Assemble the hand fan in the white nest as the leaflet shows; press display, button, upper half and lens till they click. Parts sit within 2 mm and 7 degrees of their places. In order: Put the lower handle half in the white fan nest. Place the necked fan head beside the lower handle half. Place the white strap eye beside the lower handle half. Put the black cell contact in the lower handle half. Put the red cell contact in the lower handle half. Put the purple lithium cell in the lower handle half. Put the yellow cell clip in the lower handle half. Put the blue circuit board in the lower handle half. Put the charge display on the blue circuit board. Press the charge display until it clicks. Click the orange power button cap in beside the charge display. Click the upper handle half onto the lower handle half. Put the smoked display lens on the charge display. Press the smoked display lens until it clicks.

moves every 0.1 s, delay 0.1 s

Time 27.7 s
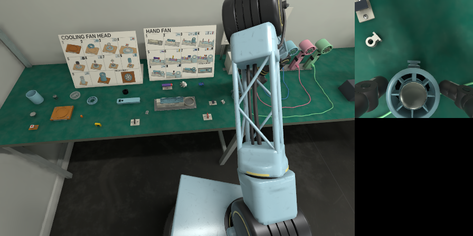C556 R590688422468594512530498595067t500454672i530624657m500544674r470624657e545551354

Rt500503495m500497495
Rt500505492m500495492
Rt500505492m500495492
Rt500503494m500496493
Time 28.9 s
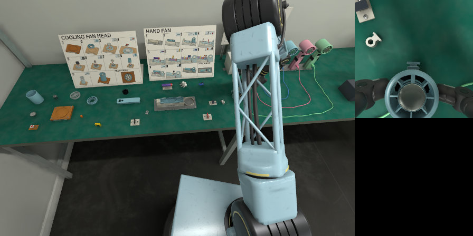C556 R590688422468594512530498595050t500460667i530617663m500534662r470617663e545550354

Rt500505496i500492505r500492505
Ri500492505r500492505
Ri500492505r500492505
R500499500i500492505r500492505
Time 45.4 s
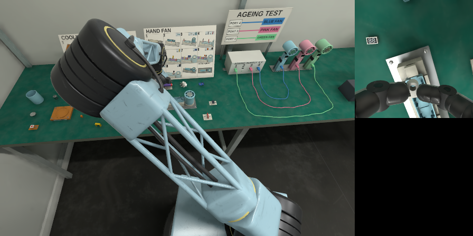C557 R476681406499600503529497596008t500482658i530611667m500513660r470613666e472548306

R500512500498503500500
R500508500
R500505499500500500500
R500502500
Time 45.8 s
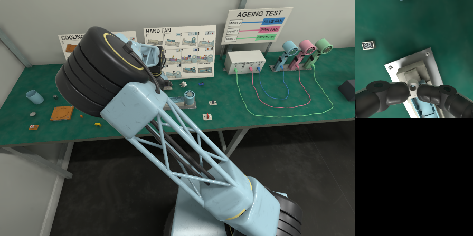C556 R475685406500600501533499594008t500482658i530611667m500513660r470613666e470553309

hold
hold
hold
R501500500499496500500
R501501500499492500500
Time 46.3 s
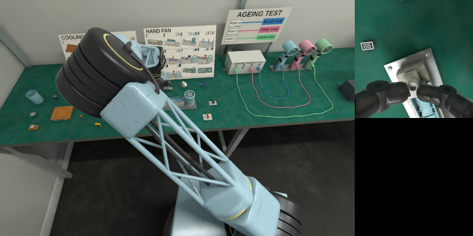C556 R475685406500600501533499594008t500482658i530611667m500513660r470613666e470553309

R501501500498490500500
R500501500498491500500
R500501501499494500500
R500502500
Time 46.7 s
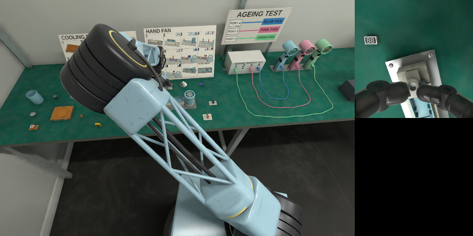C556 R476686406500600499522501598008t500482658i530611667m500513660r470613666e472553311

R500503499
R500504500e497503500
R500504500e497504501
R500504500e498503501
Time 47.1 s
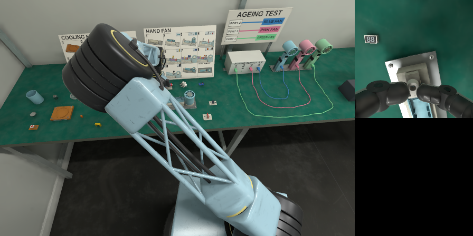C556 R475687406500600499520501598008t500482658i530611667m500513660r470613666e471553311

R501503500e500502501
R501503500e500502501
Re500501501
hold
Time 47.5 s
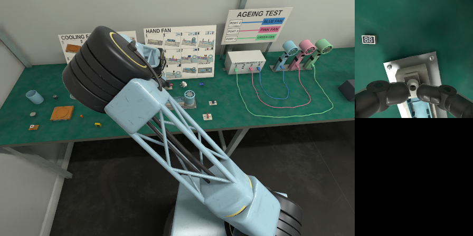C556 R476688406500600499520501598008t500482658i530611667m500513660r470613666e471554312

R500500500
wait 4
R499500500
hold
hold
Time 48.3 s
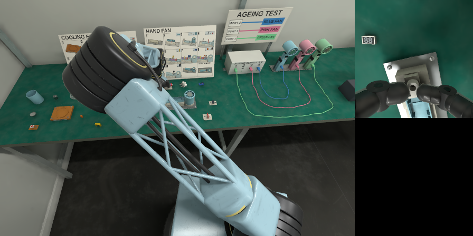C556 R475689406500600499520501598008t500482658i530611667m500513660r470613666e471554312

hold
Rt500502499i500499501r500499500
Rt500501500i500500501m500499500
Rt500499500i500500499m500501500r500501500
Ri500500499
Rt500498500i500500499m500502500
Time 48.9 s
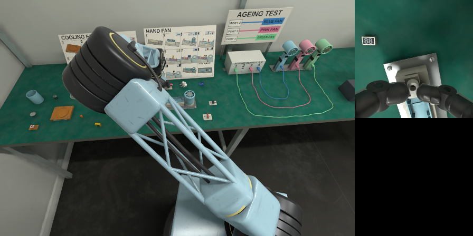C556 R475689406500600499520501598008t500482658i530611668m500513660r470613666e471554312

Rt500496500i500507496m500505500r500504497
Rt500498500i500510493r500508493
Ri500509493r500509493
Ri500507495m500501500r500508493
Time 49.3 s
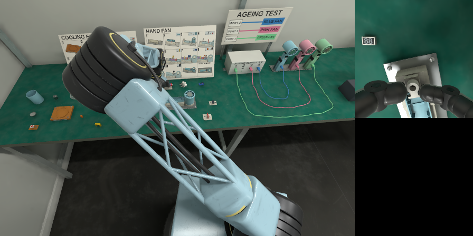C556 R475689406500600499520501598015t500479658i530617663m500518660r470616664e471554312

Ri500505496r500508493
Rr500505496
Rr500504497
hold
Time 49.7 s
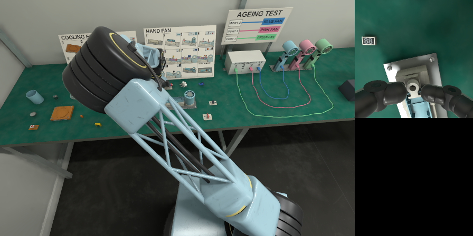C556 R475689406500600499520501598016t500479658i530624657m500519660r470623658e471554312

hold
R500494499t500497500m500503500
R500488499501500501500t500493500m500507500
R500483498505499503500
R498482496509497505500
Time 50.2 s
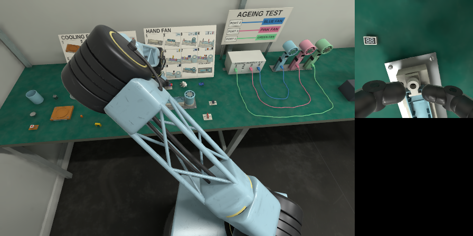C557 R475687406500600499520501598022t500477658i530624657m500521660r470624658e472553311

R493479490513496507500e514467472
R486478484515496508500e518462466
R477482474515495508500t500499500e521462464
R469487467513493507500e522465466
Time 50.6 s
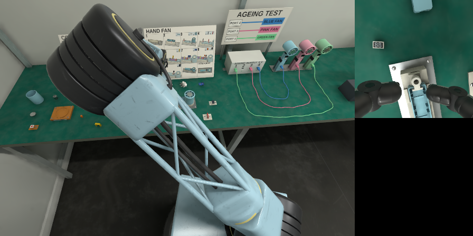C556 R472679403491598515516487598030t500473658i530624657m500525660r470624658e477540301

R462493461508492505500e513476469
R458498459502491502500e501489472
R458504461495491497500
R462509465491492493500
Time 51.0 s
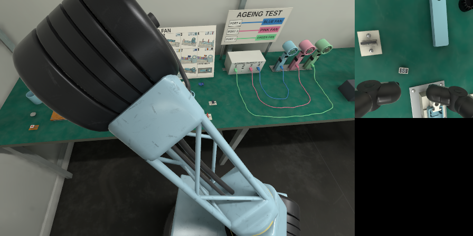C556 R457675389481595525507476597030t500472658i530624657m500525660r470624658e483530288

R469514474488494490500
R479518482488495489500
R488519491489496490500
R494518496492497492500
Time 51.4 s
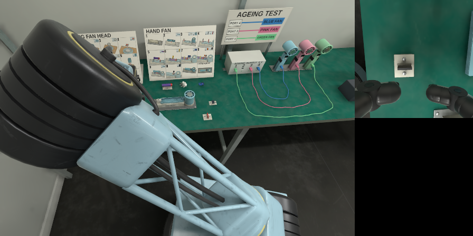C556 R445680377491599510495489599030t500472658i530624657m500525660r470624658e471538283

R498514499494498495500e484520507
R499511500497499497500e489514505
R500507500
hold
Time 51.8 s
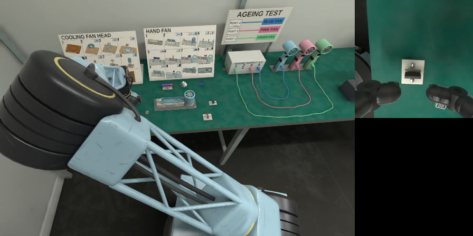C556 R444686376500600501492499600030t500472658i530624657m500525660r470624658e464547285

R501501500
hold
hold
R500503500
R501506500
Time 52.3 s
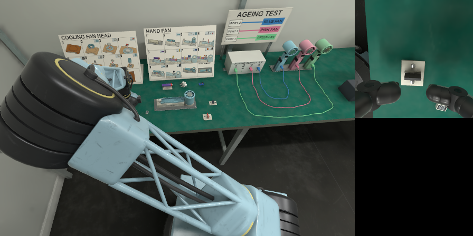C556 R444687376500600501492499600030t500472658i530624657m500525660r470624658e464547286

R501511500
R501513500
R500512500
R500510500
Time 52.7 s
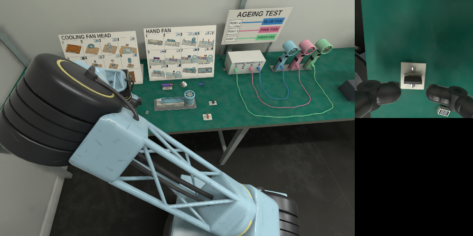C556 R444691376500600501492499600030t500472658i530624657m500525660r470624658e463549287

R500507500
R501505500
hold
hold
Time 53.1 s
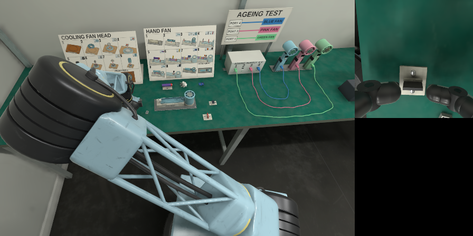C556 R444695376500600501492499600030t500472658i530624657m500525660r470624658e462551288

hold
R500500500t500504500m500496500
Rt500506500m500495500
Rm500495500
Rt500504500m500495500
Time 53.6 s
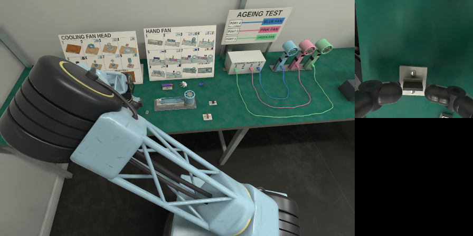C556 R444695376500600501492499600025t500475658i530624657m500523660r470624658e462551288

Rt500503500m500495500
Rt500499499i500499501m500498499r500500499
Ri500494505m500498498r500497502
Rt500502499i500493506m500496498r500496503
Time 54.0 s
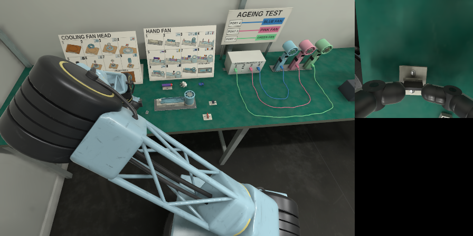C556 R444695376500600502492498600019t500477658i530624657m500519661r470623658e462551288

Ri500492506r500498502
Ri500493505
Rt500502499i500494504r500502499
Ri500496503
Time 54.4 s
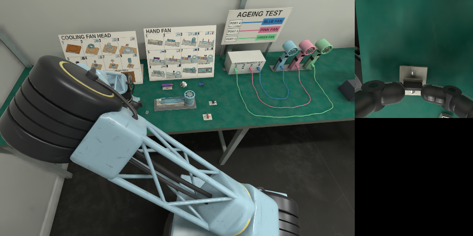C556 R444695376500600501492499600019t500477658i530615664m500519660r470616664e462551288

hold
Ri500498501r500498501
R500498500
R500495500r500496502
R500489500r500496503
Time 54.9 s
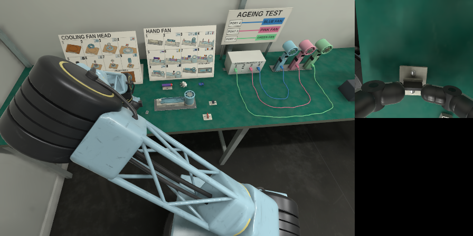C556 R444695376500600501492499600019t500477658i530610668m500519660r470615665e462551288

R501485500501500501500e504491492
R502480500504500504500e511483489
R504477500508500507500e520473488
R510472504511500510500e531464490
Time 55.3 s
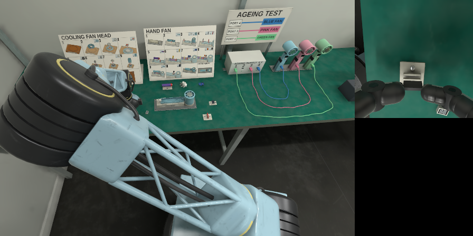C556 R444689376498600504492496600019t500477658i530610667m500519660r470611668e464547286

R516469510512499511500e539460495
R527472520512500509500e541464505
R537479528511500506500e539472515
R544489534507500503500e529485522
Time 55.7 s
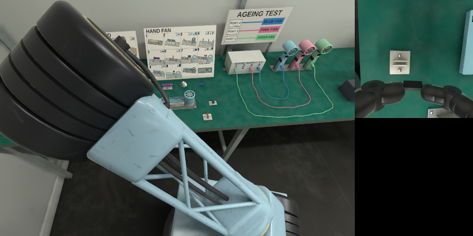C556 R449678381484597519493479598019t500477658i530610667m500519660r470611668e478532284

R546496537503500499500
R545500538497501495500
R542502537492501492500
R537505533489500491500
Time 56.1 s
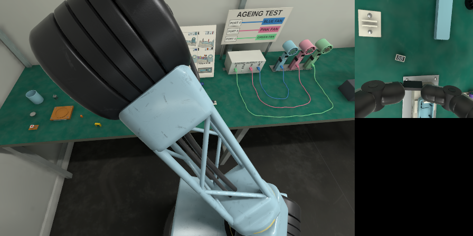C556 R467675395484596524493475596019t500477658i530610667m500519660r470611668e486530294

R530508526487500491500e482531532
R520512518488500493500e483530529
R511515511490500494500
R506515506494500496500
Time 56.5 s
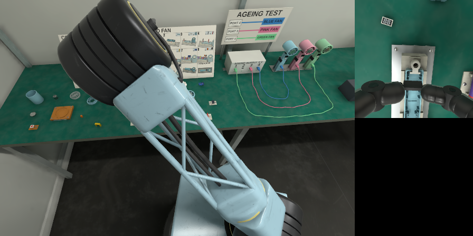C556 R480678405495600508491492599019t500477658i530610667m500519660r470611668e480541306

R503512502497500498500
R500508500
R500505499
hold
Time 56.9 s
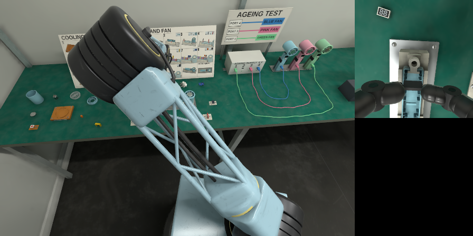C556 R481683407499600502491498600019t500477658i530610667m500519660r470611668e477547311

hold
hold
R499501501
R499502501
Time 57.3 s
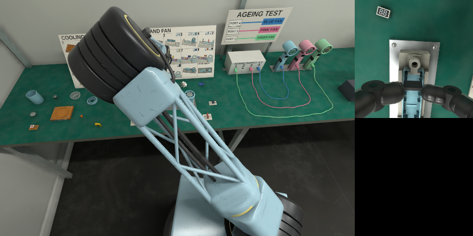C556 R481684407499600502491498600019t500477658i530610667m500519660r470611668e477547312

R500503501
R500504500
R500504500
R500505500
